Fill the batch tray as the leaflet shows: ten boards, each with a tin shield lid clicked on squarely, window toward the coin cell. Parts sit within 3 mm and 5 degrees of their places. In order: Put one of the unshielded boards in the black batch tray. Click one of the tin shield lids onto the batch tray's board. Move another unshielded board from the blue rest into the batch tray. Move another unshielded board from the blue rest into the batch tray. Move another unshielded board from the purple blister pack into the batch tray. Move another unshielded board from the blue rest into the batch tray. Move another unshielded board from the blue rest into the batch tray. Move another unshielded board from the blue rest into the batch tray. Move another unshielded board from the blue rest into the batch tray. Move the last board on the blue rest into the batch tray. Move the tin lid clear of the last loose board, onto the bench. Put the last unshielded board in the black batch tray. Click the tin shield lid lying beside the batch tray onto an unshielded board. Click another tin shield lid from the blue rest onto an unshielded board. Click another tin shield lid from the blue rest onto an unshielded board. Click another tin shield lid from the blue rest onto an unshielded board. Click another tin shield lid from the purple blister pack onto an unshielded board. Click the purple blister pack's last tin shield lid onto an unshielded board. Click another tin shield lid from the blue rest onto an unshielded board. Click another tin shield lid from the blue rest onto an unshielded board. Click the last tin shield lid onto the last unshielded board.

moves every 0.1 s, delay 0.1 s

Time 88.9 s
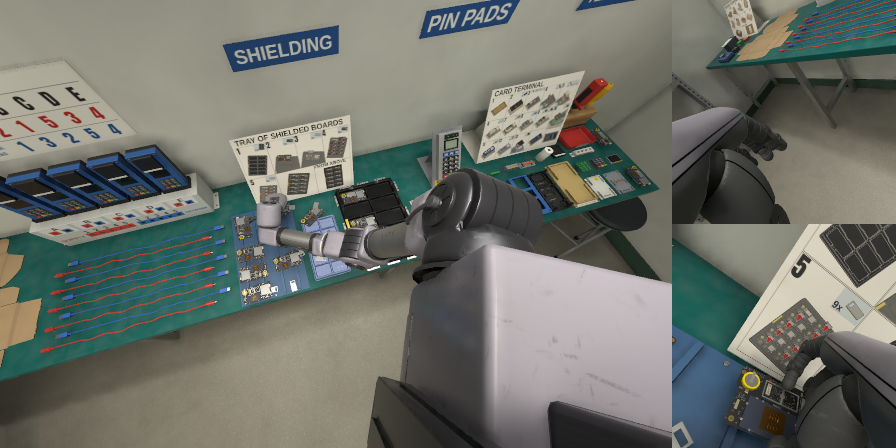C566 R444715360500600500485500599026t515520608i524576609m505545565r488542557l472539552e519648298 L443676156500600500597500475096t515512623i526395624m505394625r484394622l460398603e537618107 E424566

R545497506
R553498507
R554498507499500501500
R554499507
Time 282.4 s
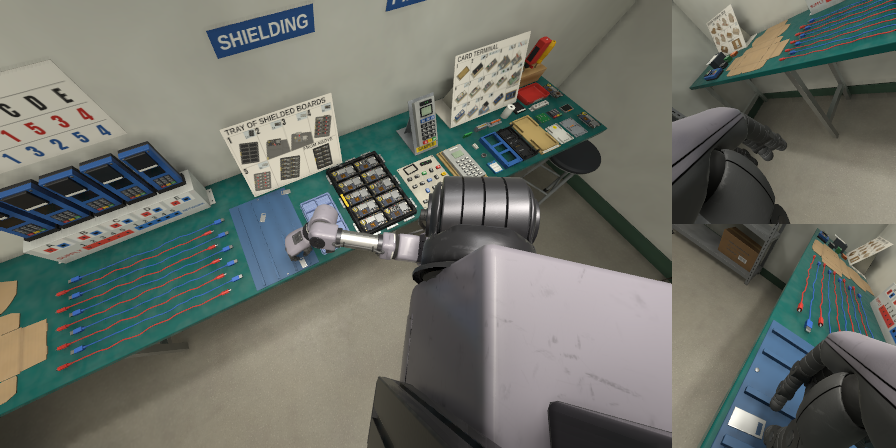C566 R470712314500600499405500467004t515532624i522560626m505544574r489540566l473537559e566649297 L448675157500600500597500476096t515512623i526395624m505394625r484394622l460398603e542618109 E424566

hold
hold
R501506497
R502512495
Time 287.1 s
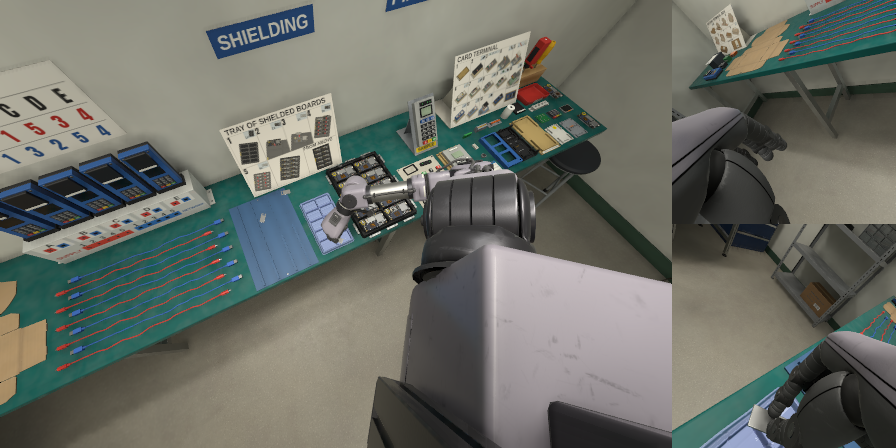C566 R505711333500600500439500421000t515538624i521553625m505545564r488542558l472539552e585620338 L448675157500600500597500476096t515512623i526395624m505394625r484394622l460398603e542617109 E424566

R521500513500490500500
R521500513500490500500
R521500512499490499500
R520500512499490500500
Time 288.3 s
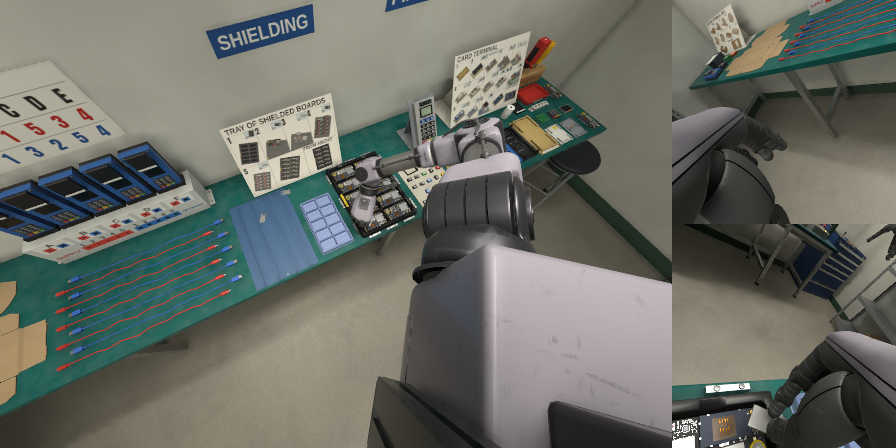C566 R532712350501600500478500402000t515538624i521553625m505545564r488542558l472539552e584605350 L448675157500600500597500476096t515512623i526395624m505394625r484394622l460398603e542617109 E424566

R521501513500490500500
R521501513500490499500
R521501512500490499500
R520501512500490500500
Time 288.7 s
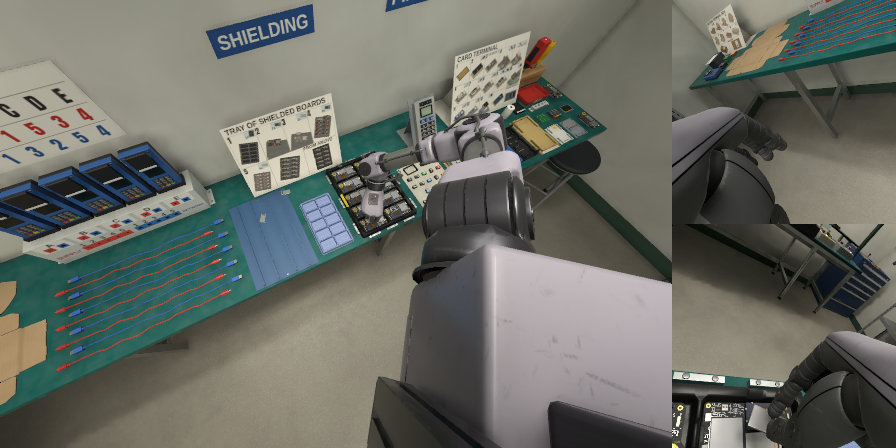C566 R541712355501600500493500400000t515538624i521553625m505545564r488542558l472539552e583603351 L448675157500600500597500476096t515512623i526395624m505394625r484394622l460398603e542617109 E424566

R520501513500491500500
R521501513500491499500
R521501512500490499500
R520502512500490500500
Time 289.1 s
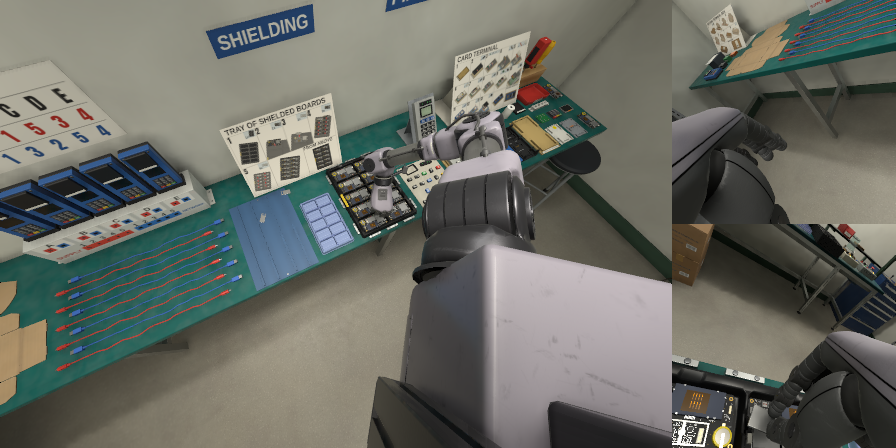C566 R550713361501600500508500400000t515538624i521553625m505545564r488542558l472539552e583603351 L448675157500600500597500476096t515512623i526395624m505394625r484394622l460398603e542617109 E424566

R521503512500490500500
R520503512500491499500
R518505511500491499500
R515506510500493500500
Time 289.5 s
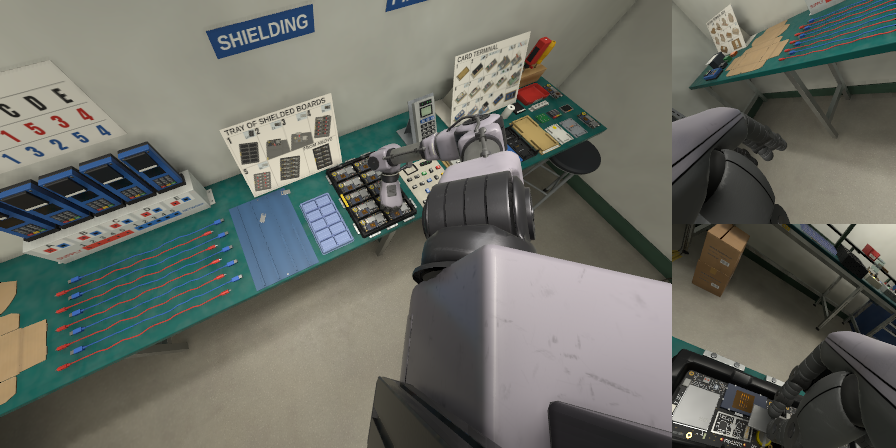C566 R559714366501600500522499402000t515538624i521553625m505545564r488542558l472539552e583605350 L448675157500600500597500476096t515512623i526395624m505394625r484394622l460398603e542617109 E424566

R509504505500496500500
hold
R500500500
hold
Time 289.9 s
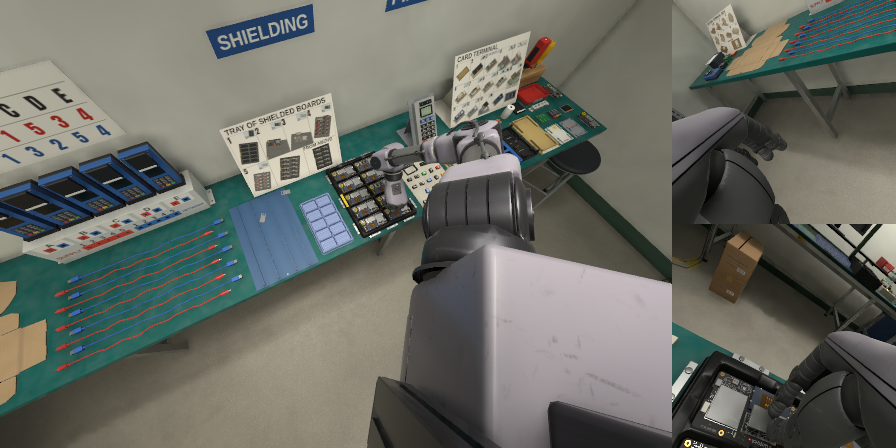C566 R562715368501600499527499404000t515538624i521553625m505545564r488542558l472539552e583607349 L448675157500600500597500476096t515512623i526395624m505394625r484394622l460398603e542617109 E424566

R500501500
R500504502501500500500
R500507502502500501500
R500508501
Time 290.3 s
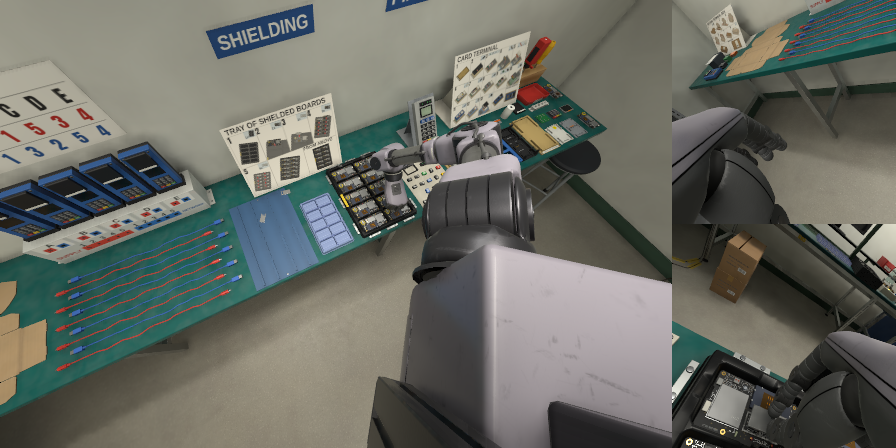C566 R562716368501600500527500404000t515538624i521553625m505545564r488542558l472539552e583608348 L448675157500600500597500476096t515512623i526395624m505394625r484394622l460398603e542617109 E424566

R501507500
hold
R500501500
R500503500
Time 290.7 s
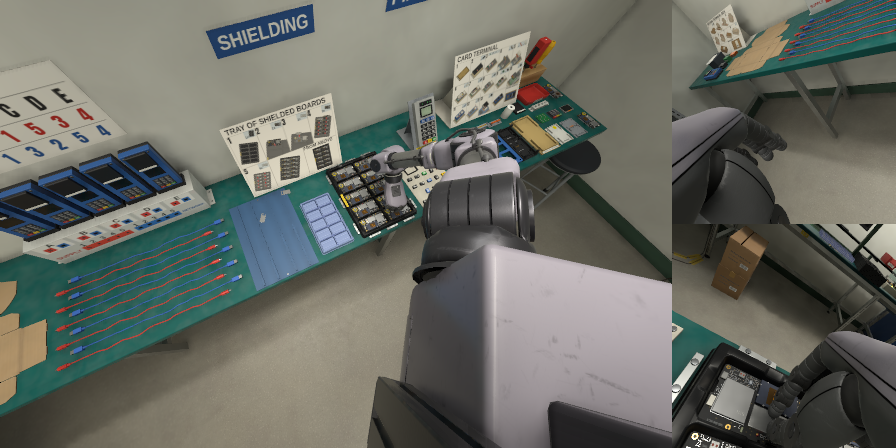C566 R562719368500600501527501404000t515538624i521553625m505545564r488542558l472539552e583611347 L448675157500600500597500476096t515512623i526395624m505394625r484394622l460398603e542617109 E424566

R500506499
R500507498
R500510497
R500511496
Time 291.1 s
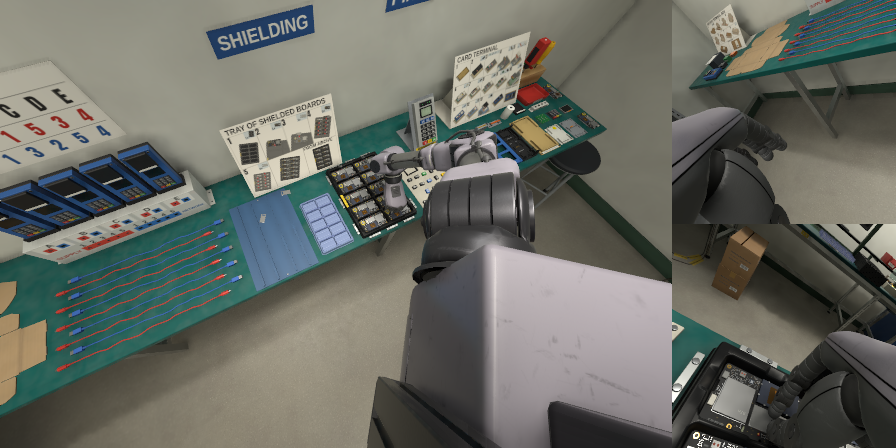C565 R562719368500600501527501404000t515537624i521553625m505545564r488542558l472539552e582612346 L448675157500600500597500476096t515512623i526395624m505394625r484394622l460398603e542618109 E424566

R500513496
R500514496
hold
hold
R500513496500500501500
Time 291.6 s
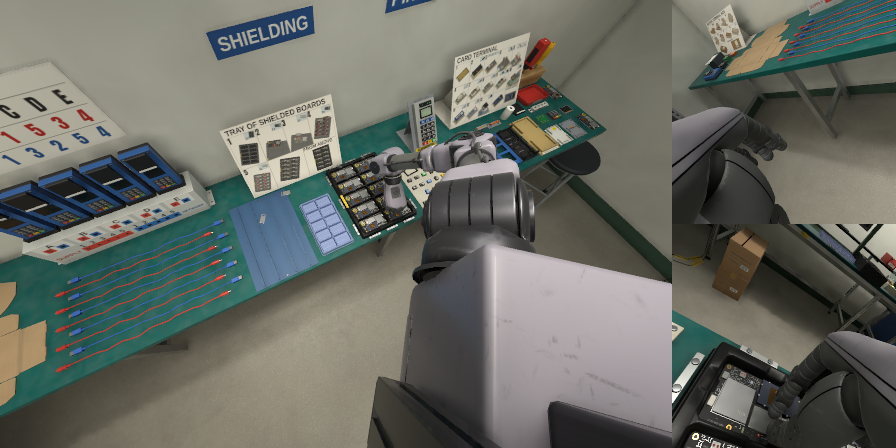C565 R562719368501600501527501404000t514537624i521552625m505545564r488542558l472539552e582612345 L448676157500600500597500477096t515512623i526395624m505394625r484394622l460398603e542618109 E424566

R500508498t501506498i500497499m500499502r500499502l500500501
R500502500t501500499i500503500m500499506r500499505l500499504
R499496500t501496500i501507501m500498508r500499506l500499505
R498490500i501508501m500500507r500499506l500499505
R494485500l500499504
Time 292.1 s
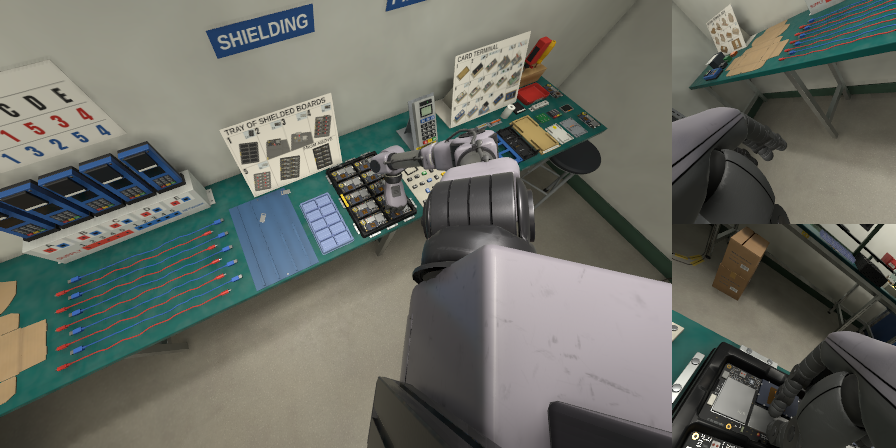C566 R562718368500600501527501404000t515535624i521557625m505543571r489541563l473538557e583609348 L448675157500600500597500476096t515512623i526395624m505394625r484394622l460398603e542617109 E424566

R491486499i500502500
R493492498r500500501
hold
hold
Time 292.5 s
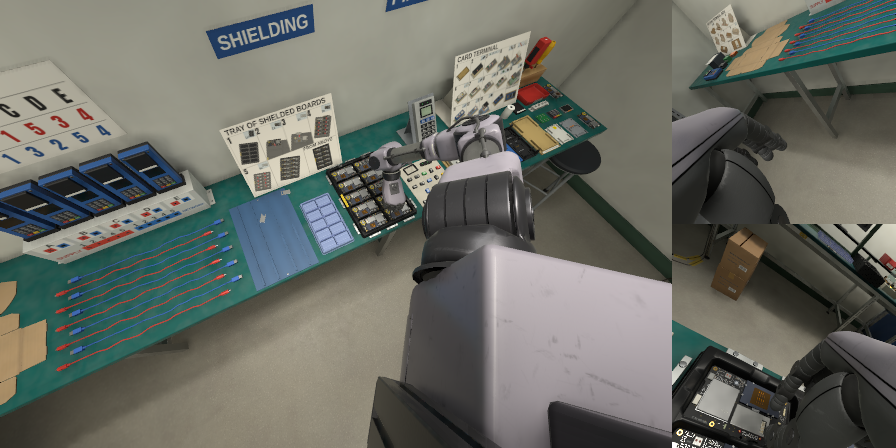C566 R559713368500600501527501404004t515533624i522560625m505544574r489540566l473538560e583604350 L448675157500600500597500476096t515512623i526395624m505394625r484394622l460398603e542617109 E424566

R500500500
R500499500
R500493500
R500487500
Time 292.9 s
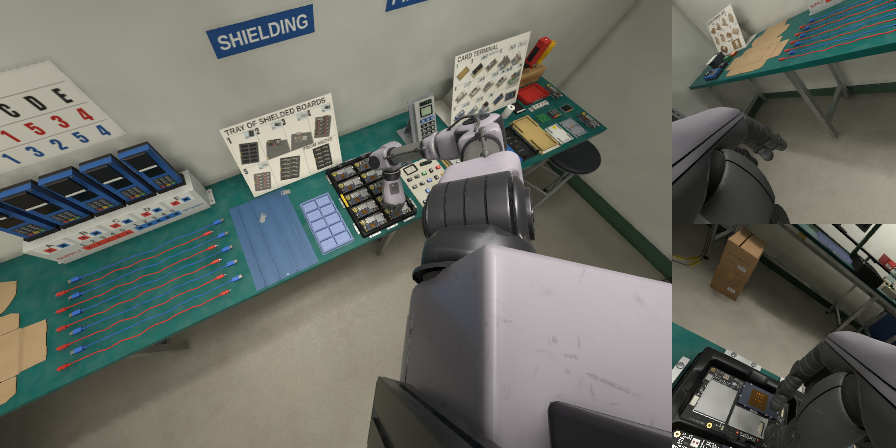C566 R559712368500600501527501404004t515533624i522560625m505544574r489540566l473538560e583602351 L448675157500600500597500476096t515512623i526395624m505394625r484394622l460398603e542617109 E424566

R500485501499500500500
R500486500
R500491500
hold
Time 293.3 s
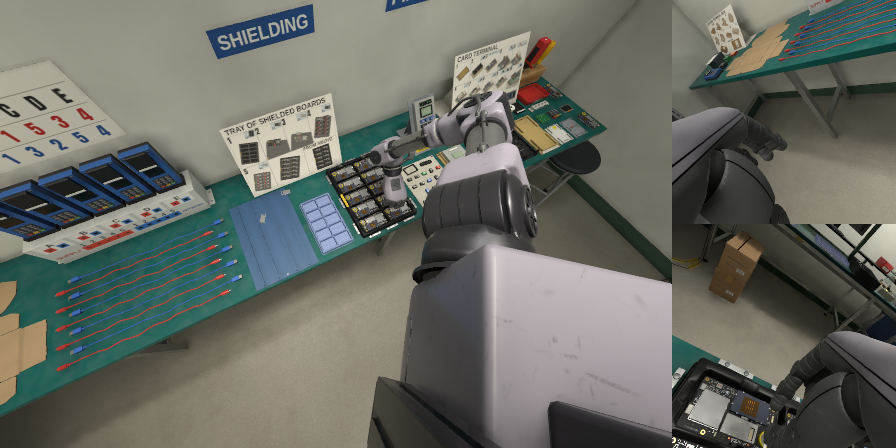C566 R559707368500600501527501404004t515533624i522560625m505544574r489540566l473538560e582593356 L448675157500600500597500476096t515512623i526395624m505394625r484394622l460398603e542617109 E424566

R500500499
hold
R500500500 B501499500
B504493500
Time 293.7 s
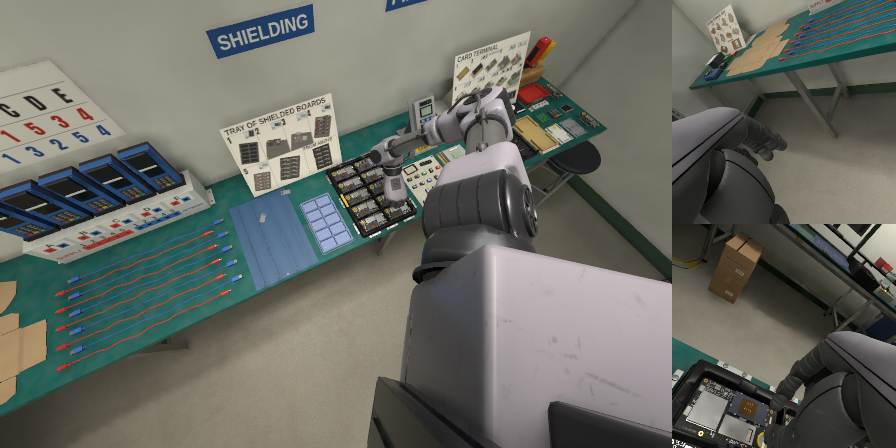C566 R559707368500600500527500404004t515533624i522560625m505544574r489540566l473538560e581593357 L448675157500600500597500476096t515512623i526395624m505394625r484394622l460398603e542617109 E424566

B511482500
B519469499
B526458499
B529452500
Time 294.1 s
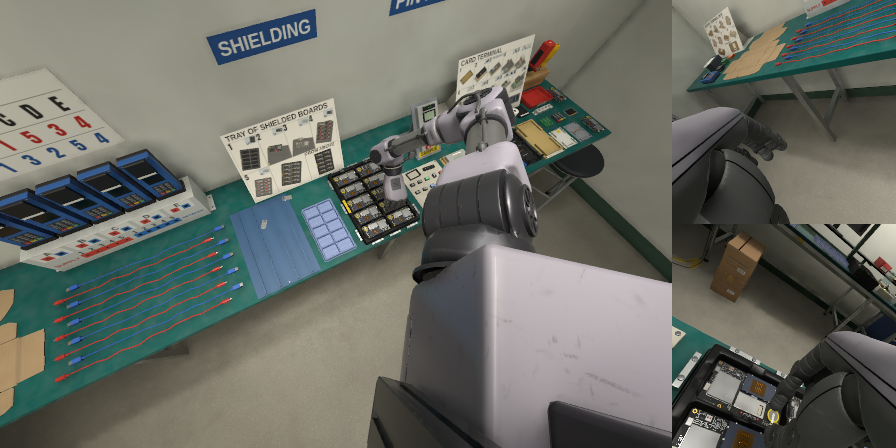C566 R557709372500600500526500403004t515533624i522560625m505544574r489540566l473538560e579596360 L443678162500600500597500475096t515512623i526395624m505394625r484394622l460398603e536620113 E424566

B531449500
B530452500
B527457500
B520467500
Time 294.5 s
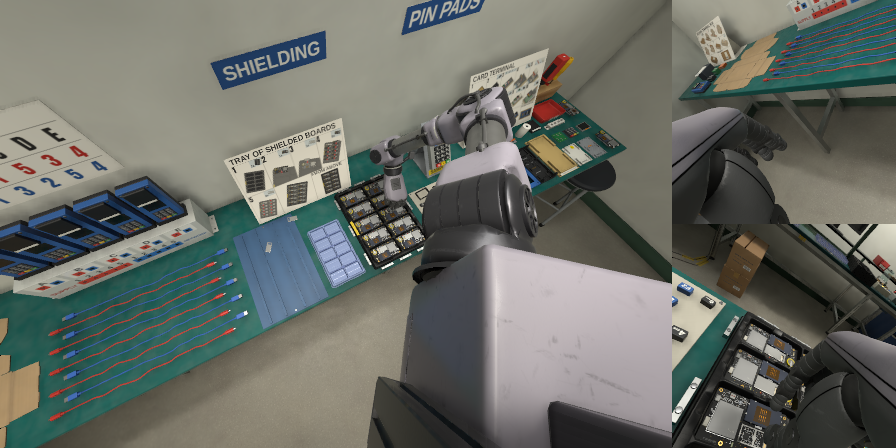C565 R554706371500600500527500404004t515533624i522560625m505544574r489540566l473538560e577594359 L442675161500600500597500476096t515512623i526395624m505394625r484394622l460398603e536618112 E424566

B512479499
hold
hold
hold
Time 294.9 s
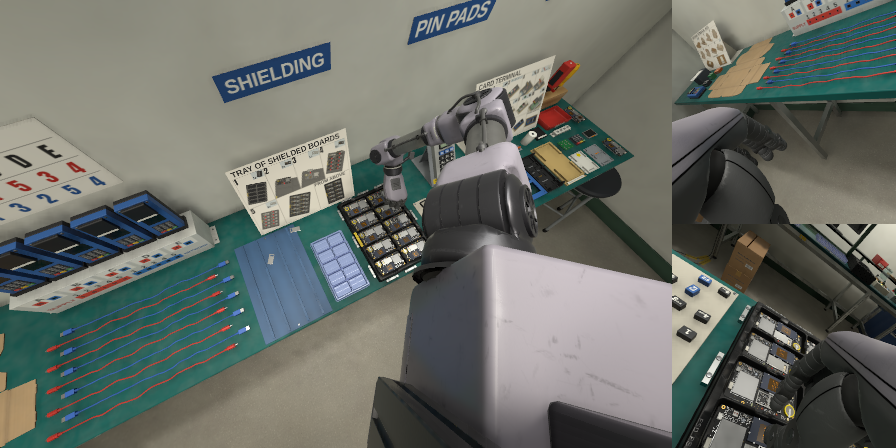C566 R560708367500600500527500404004t515533624i522560625m505544574r489540566l473538560e583595356 L449677156500600500597500476096t515512623i526395624m505394625r484394622l460398603e542619109 E424566

hold
hold
hold
R499500499
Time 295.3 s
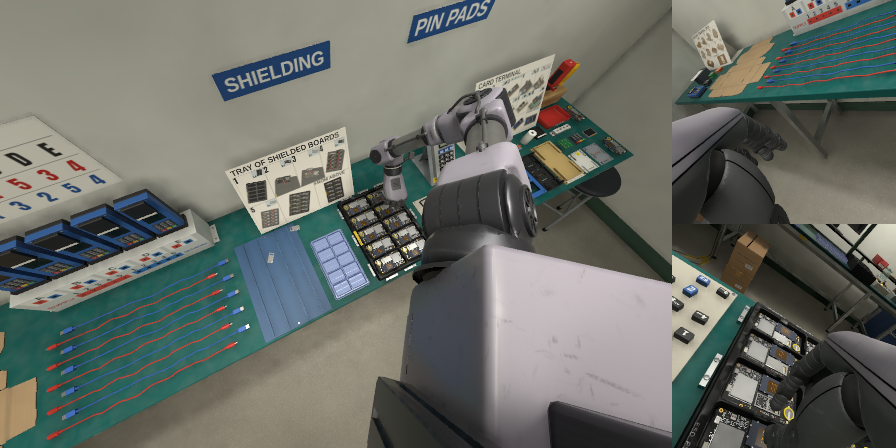C566 R560708368500600500527500404004t515533624i522560625m505544574r489540566l473538560e582595356 L448677157500600500597500476096t515512623i526395624m505394625r484394622l460398603e542619109 E424566

R492499494500502500500
R483497487500506500500
R470496481500515500500
R460496478500523500500
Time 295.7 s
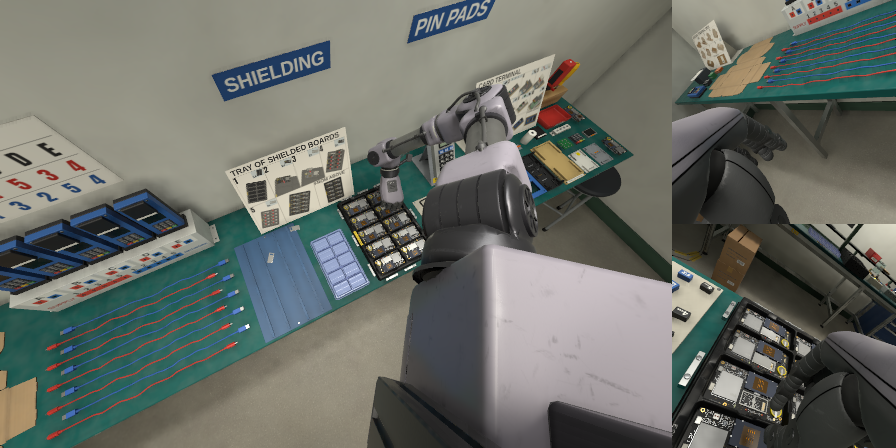C566 R553707363500600500516500401004t515533624i522560625m505544574r489540566l473538560e581593357 L448677157500600500597500476096t515512623i526395624m505394625r484394622l460398603e542619109 E424566

R456497479500529500500
R455498481500533501500
R458499484500533501500
R459500486500533501500
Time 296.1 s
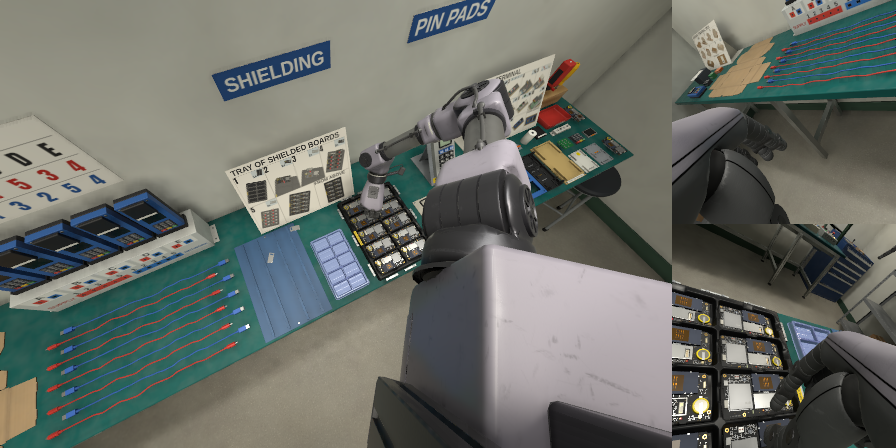C566 R535706355501600501471501404004t515533624i522560625m505544574r489540566l473538560e580592358 L448677157500600500597500476096t515512623i526395624m505394625r484394622l460398603e542619109 E424566

R459500487500534501500
R461500488500534501500
R464501489500534501500
R465502490500534501500
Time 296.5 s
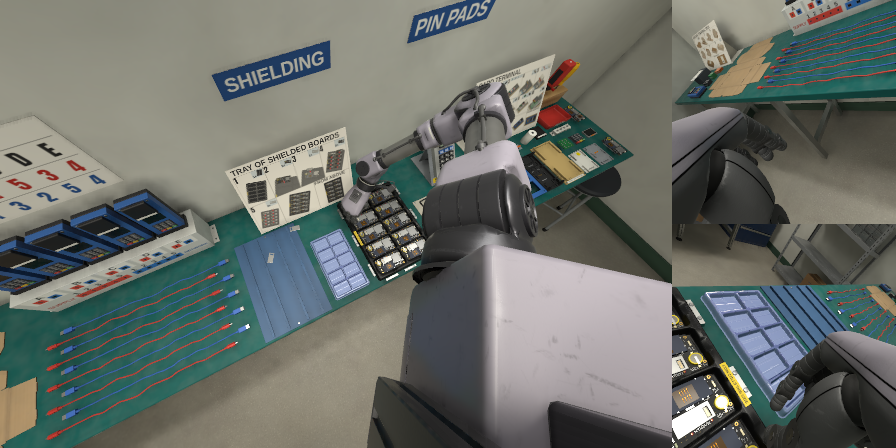C566 R518706349502600500429501430004t515533624i522560625m505544574r489540566l473538560e582594356 L448677157500600500597500476096t515512623i526395624m505394625r484394622l460398603e542619109 E424566

R464501490500533501500
R464501491500532502500
R465500492501532502500
R466501493502533501500
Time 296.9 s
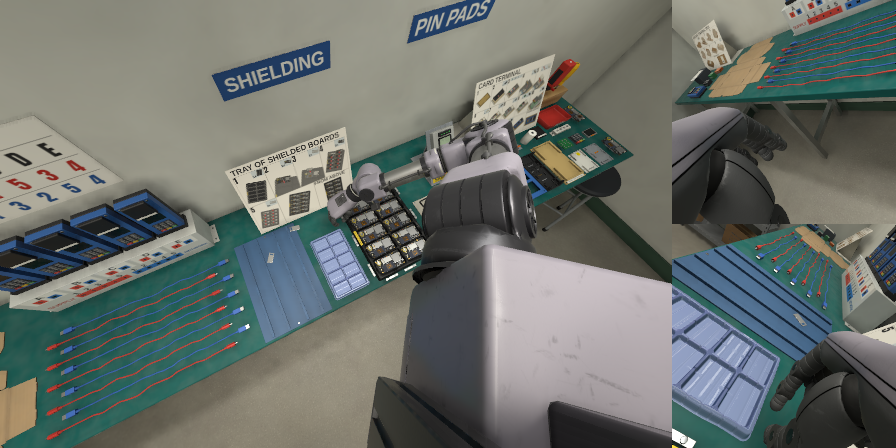C566 R504706346501600499405501470004t515533624i522560625m505544574r489540566l473538560e591611342 L448677157500600500597500476096t515512623i526395624m505394625r484394622l460398603e542619109 E424566

R465502493502534501500
R465502493501535501500
R467502494501535500500
R467502495501534500500
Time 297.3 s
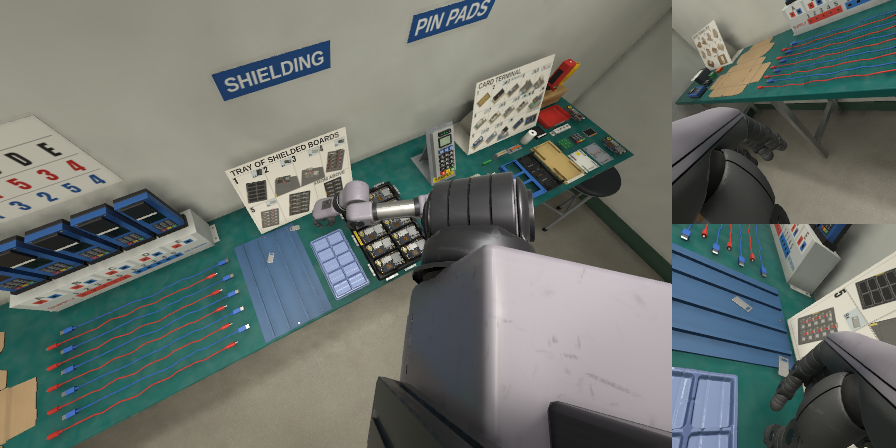C566 R489707343500600499402501520004t515533624i522560625m505544574r489540566l473538560e588634318 L448677157500600500597500476096t515512623i526395624m505394625r484394622l460398603e542619109 E424566

R468503496501533500500
R468503496501534500500
R470503497502534500500
R470504498502535500500
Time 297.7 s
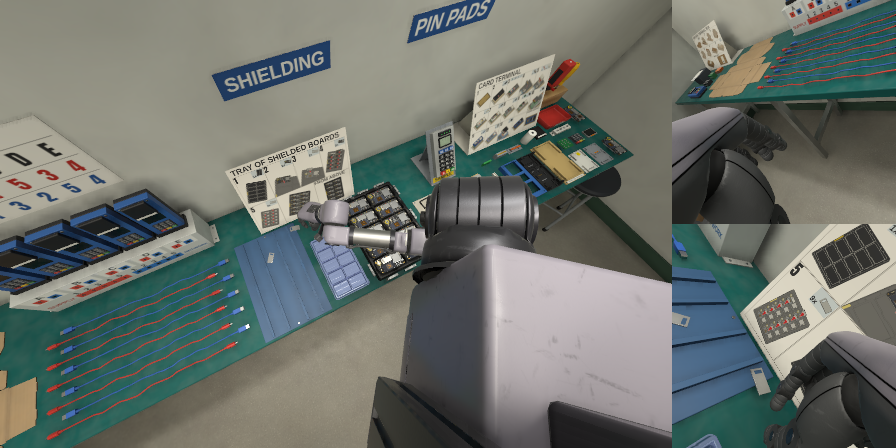C566 R476708341499600499424500565004t515533624i522560625m505544574r489540566l473538560e570649298 L448677157500600500597500476096t515512623i526395624m505394625r484394622l460398603e542619109 E424566

R472505500501534499500
R474505501500534499500
R477506504501533499500
R482508508501532499500
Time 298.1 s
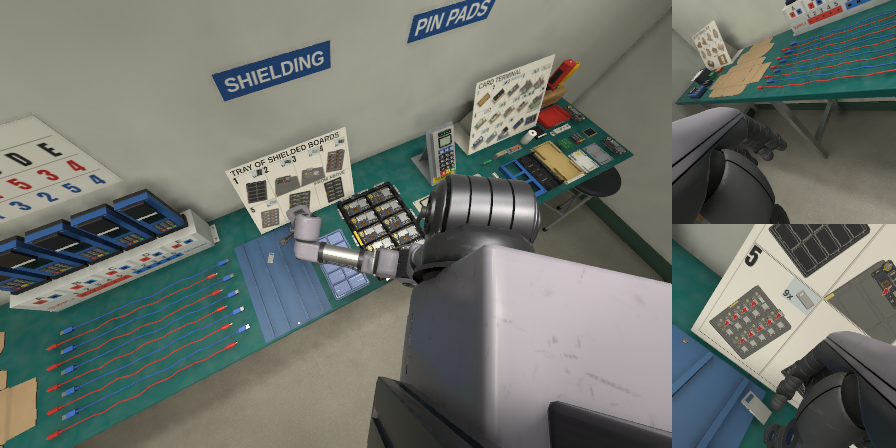C566 R465710342500600499464501593004t515533624i522560625m505544574r489540566l473538560e549653288 L448676157500600500597500476096t515512623i526395624m505394625r484394622l460398603e542619109 E424566

R491508512501525500500
R501508515501516500500
R506506511501507499500
R503502505500502499500
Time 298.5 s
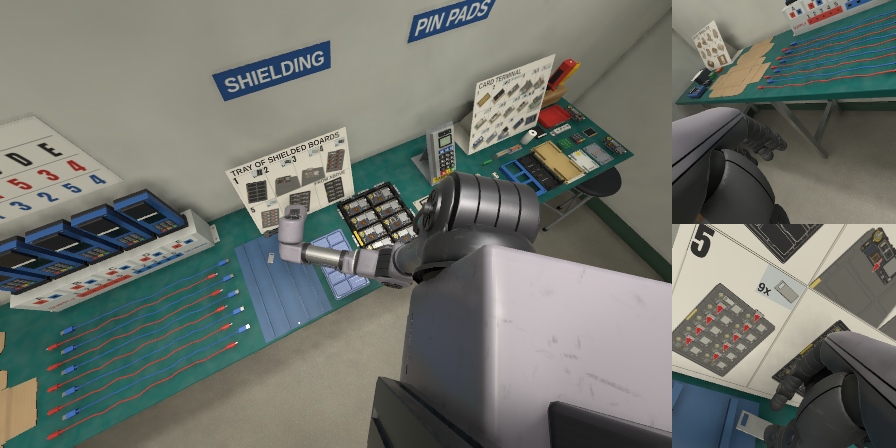C566 R464713347500600500489500599004t515533624i522560625m505544574r489540566l473538560e541653290 L449677157500600500597500476096t515512623i526395624m505394625r484394622l460398603e542619109 E424566

hold
hold
hold
hold
R500500499
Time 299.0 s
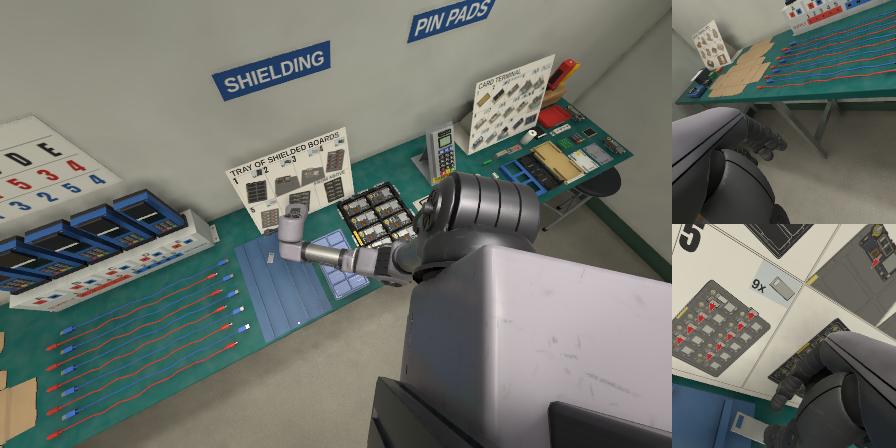C566 R464713347500600500490500599004t515533624i522560625m505544574r489540566l473538560e541653290 L448677157500600500597500476096t515512623i526395624m505394625r484394622l460398603e542619109 E424566

R500500498
hold
hold
hold
R497506500
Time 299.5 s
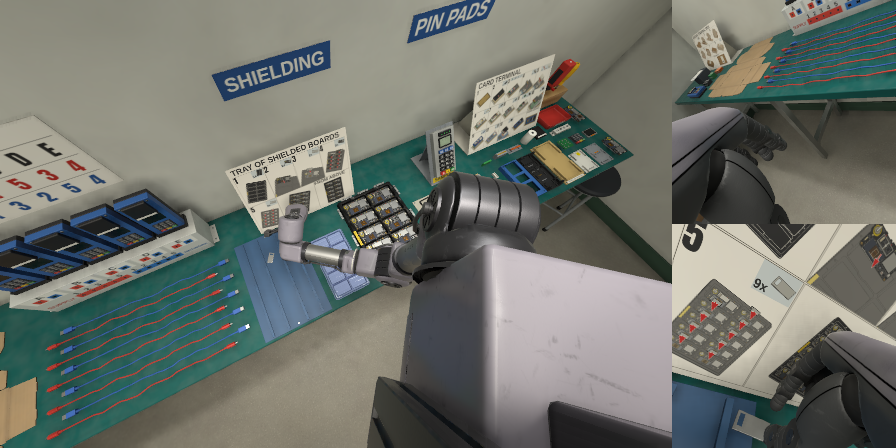C566 R464713347500600500490500599004t515533624i522560625m505544574r489540566l473538560e541653290 L448677157500600500597500476096t515512623i526395624m505394625r484394622l460398603e542619109 E424566

R495512500
R494515500
R495516500
R497514500
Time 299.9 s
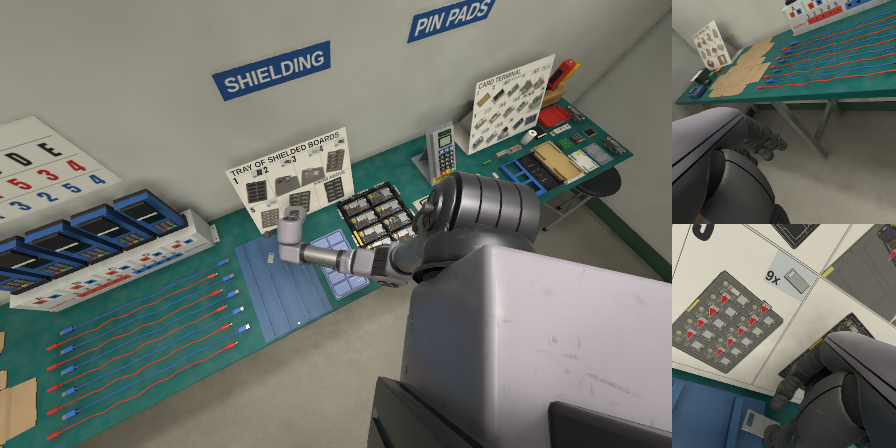C566 R462718347500600500490500599004t515533624i522560625m505544574r489540566l473538560e537653290 L448677157500600500597500476096t515512623i526395624m505394625r484394622l460398603e542619109 E424566

R499509500
R501504501
hold
R501501500500501500500
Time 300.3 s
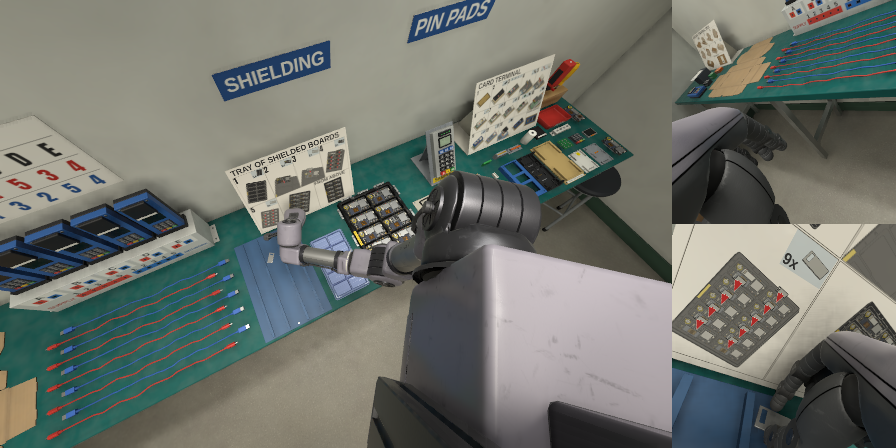C566 R461721347500600500490500599004t515533624i522560625m505544574r489540566l473538560e536653290 L448677157500600500597500476096t515512623i526395624m505394625r484394622l460398603e542619109 E424566

Rt500502500i500499500
Rt500505500i500496500
hold
Rt500506500i500495500
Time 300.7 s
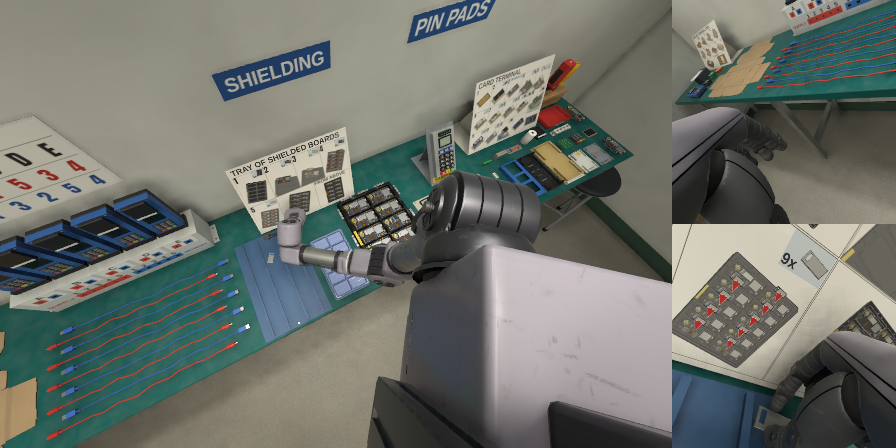C566 R461721347500600500490500600002t515533625i521558625m505544574r489540566l473538560e536653290 L448677157500600500597500476096t515512623i526395624m505394625r484394622l460398603e542619109 E424566

Rt500507499i500495500
Rt500508499i500495500
Rt500507499i500495500
Rt501505498i500496498r500500499l500500499
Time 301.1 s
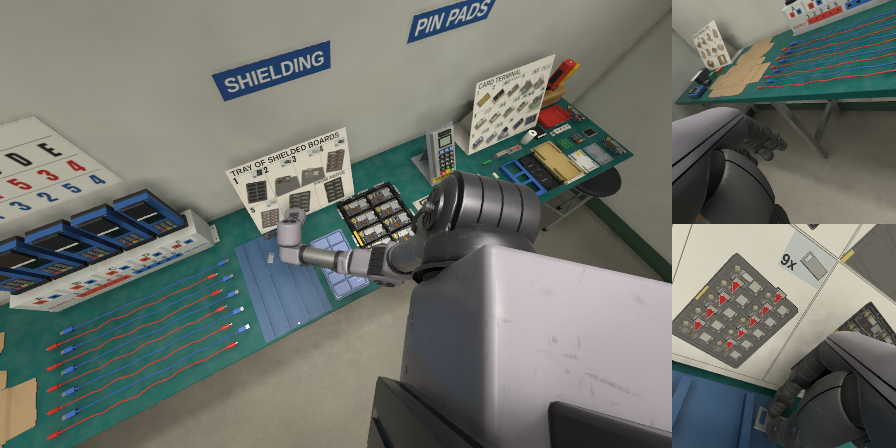C566 R461721347500600500490500600000t515539625i521553626m505544574r489540566l473538560e536653290 L448677157500600500597500476096t515512623i526395624m505394625r484394622l460398603e542619109 E424566

Rt501508497i500493497m500500497r500500497l500500497
R501497500
R501492500m500500497r500500497l500500497
R500486500m500500497r500500497l500500498
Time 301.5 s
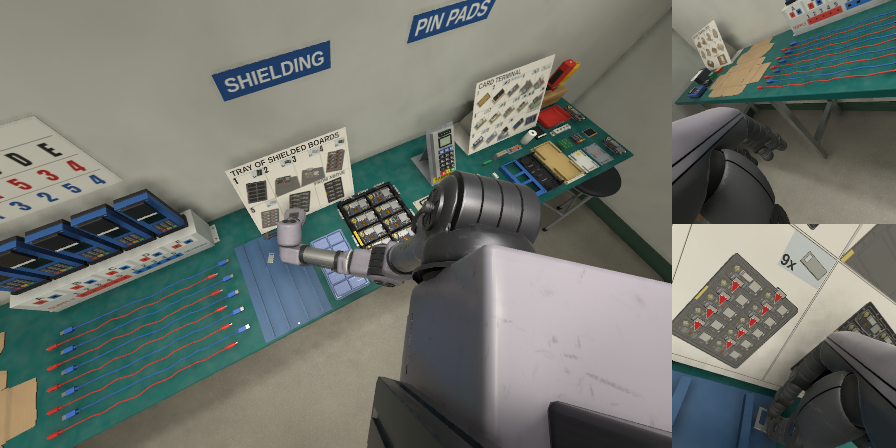C566 R461720347500600500490500600000t515539624i521553626m505544571r489540563l473538557e537653290 L448677157500600500597500476096t515512623i526395624m505394625r484394622l460398603e542619109 E424566

R500484500
R500489500m500500497r500500497l500500498
hold
Rm500500497r500501498l500501498
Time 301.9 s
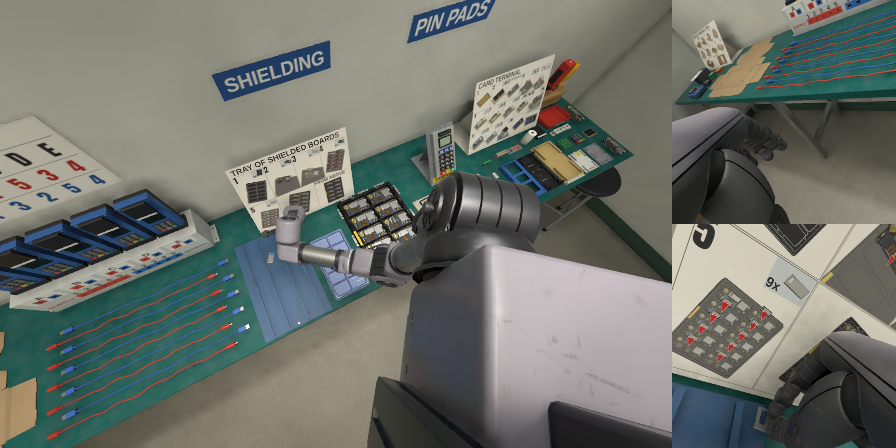C566 R461715347500600500490500600000t515539624i521554626m505544568r489540560l473538555e538653290 L448677157500600500597500476096t515512623i526395624m505394625r484394622l460398603e542619109 E424566

hold
R501500500
R508498503500499500500m500501499r500501499l500501499
R515495507
R521495510500499500500
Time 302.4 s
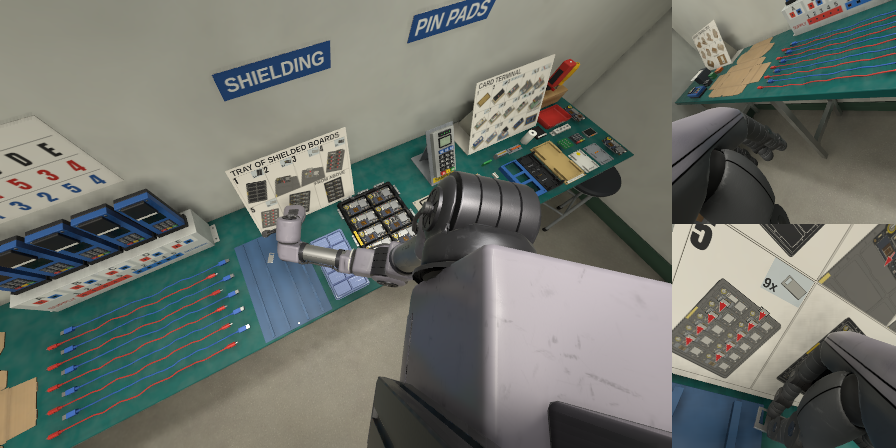C566 R463715348500600500490500599000t515539624i521554626m505545565r488542558l473539553e541653291 L448676157500600500597500476096t515512623i526395624m505394625r484394622l460398603e542619109 E424566

R525497512500499500500
R526498512500499500500
R526498512500498500500
R525498511
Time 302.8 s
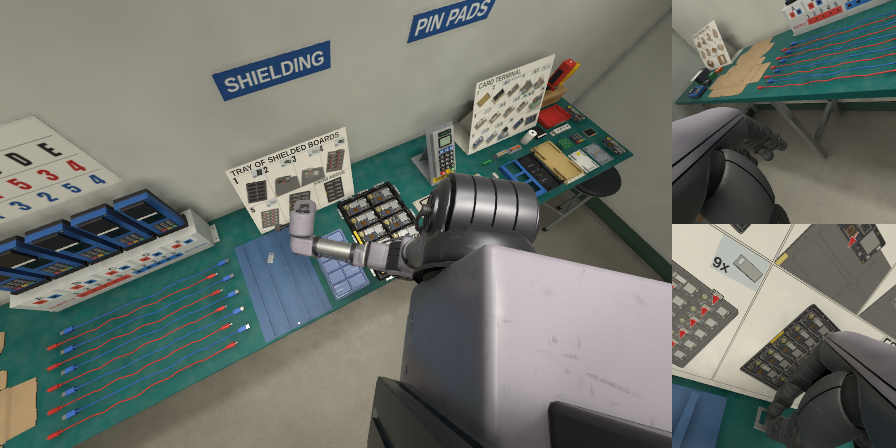C566 R474713353500600500488500599000t515539624i521554626m505545565r488542558l472539552e553652296 L448677157500600500597500476096t515512623i526395624m505394625r484394622l460398603e542619109 E424566

R526499511500499500500
R526500512500499500500
R526500512500498500500
R525499512
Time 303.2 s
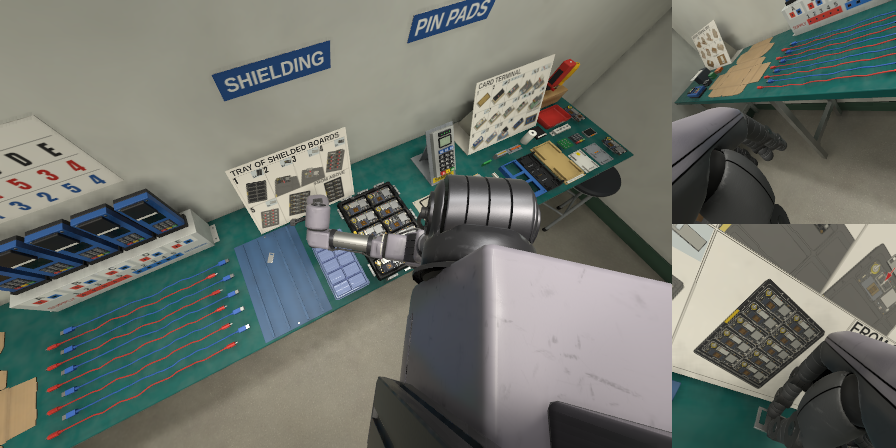C566 R485713358500600500486500599000t515539624i521554626m505545565r488542558l472539552e564649302 L448677157500600500597500476096t515512623i526395624m505394625r484394622l460398603e542619109 E424566

R526499512501499500500
R526500512500499500500
R526500512500499500500
R526500512500498500500
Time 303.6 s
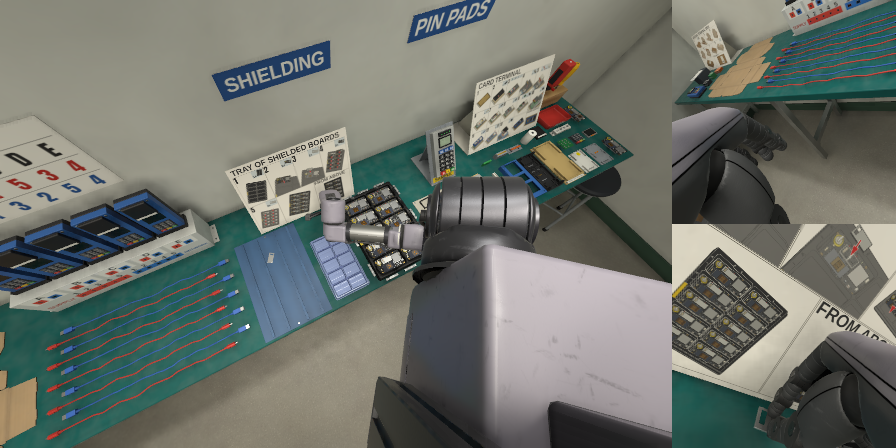C566 R496713363500600500484500599000t515539624i521554626m505545565r488542558l472539552e575644309 L448677157500600500597500476096t515512623i526395624m505394625r484394622l460398603e542619109 E424566

R526500511
R526500512500499500500
R525500512500499500500
R526501512500498500500
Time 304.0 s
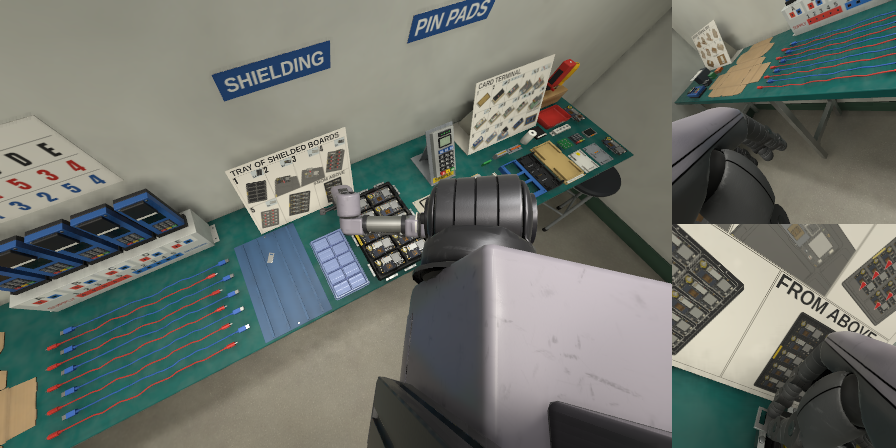C566 R507713368500600500482500598000t515539624i521554626m505545565r488542558l472539552e585637316 L448676157500600500597500476096t515512623i526395624m505394625r484394622l460398603e542619109 E424566

R526501511
R526501512500499500500
R525501512500499500500
R526501512501499500500
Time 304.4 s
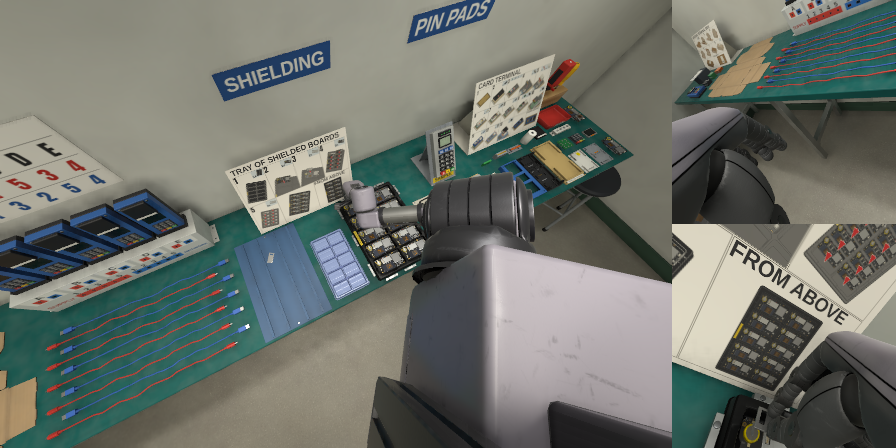C566 R518713373500600500480500598000t515539624i521554626m505545565r488542558l472539552e593627323 L448677157500600500597500476096t515512623i526395624m505394625r484394622l460398603e542619109 E424566

R526501511501498500500
R526501512
R526501512500499500500
R525502512500499500500
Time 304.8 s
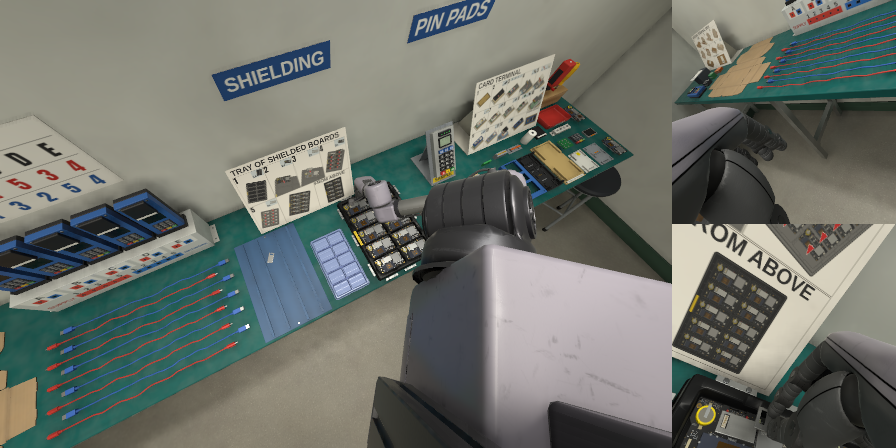C566 R529713378500600501478499598000t515539624i521554626m505545565r488542558l472539552e598618329 L448677157500600500597500476096t515512623i526395624m505394625r484394622l460398603e542619109 E424566

R526502512500498500500
R526503512
R526504511500499500500
R522505510
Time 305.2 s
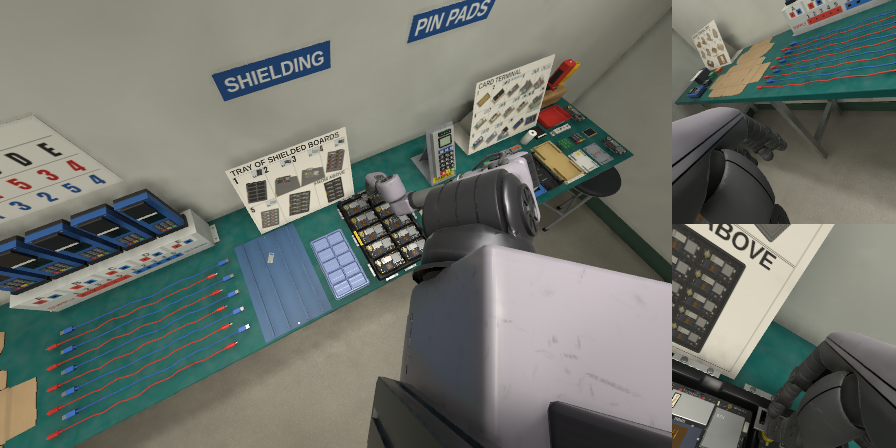C566 R540715384500600501476499597000t515539624i521554626m505545565r488542558l472539552e601611333 L448677157500600500597500476096t515512623i526395624m505394625r484394622l460398603e542619109 E424566

R518506508500499500500
R510504505
hold
hold
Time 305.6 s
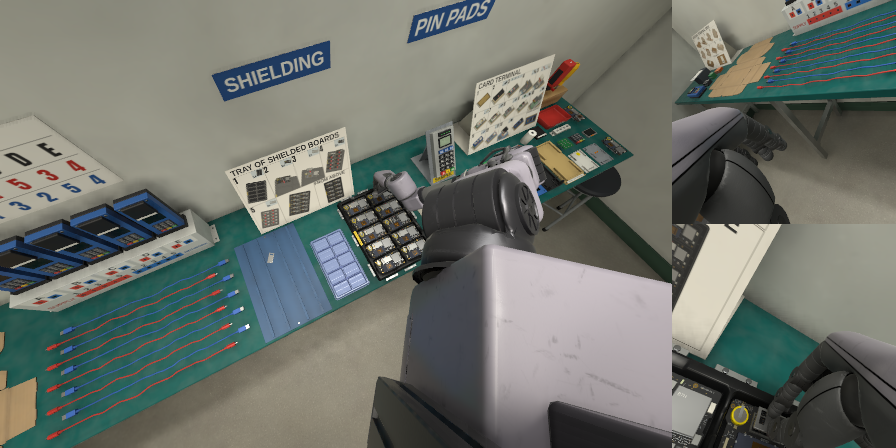C566 R547716386500600501475499597000t515539624i521554626m505545565r488542558l472539552e602610333 L448677157500600500597500476096t515512623i526395624m505394625r484394622l460398603e542619109 E424566

hold
R500504500500500501500
R500508501
R499508500
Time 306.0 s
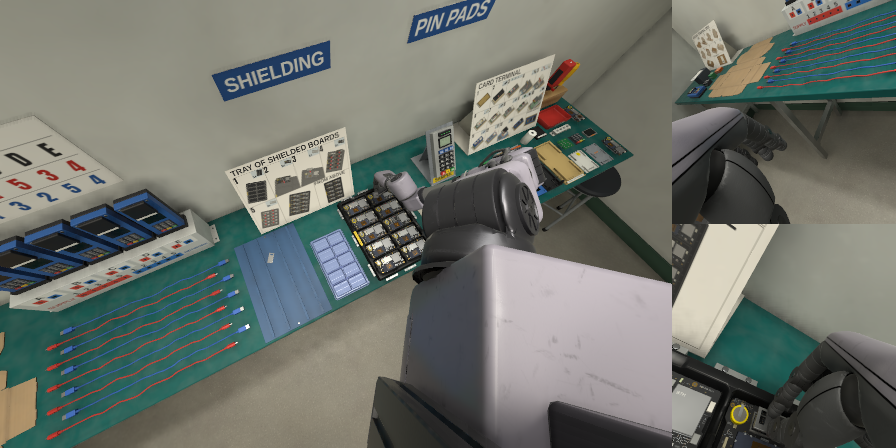C566 R547718387499600501475499597000t515539624i521554626m505545565r488542558l472539552e601612332 L448677157500600500597500476096t515512623i526395624m505394625r484394622l460398603e542619109 E424566

R499506500
R500503500
hold
R501503499
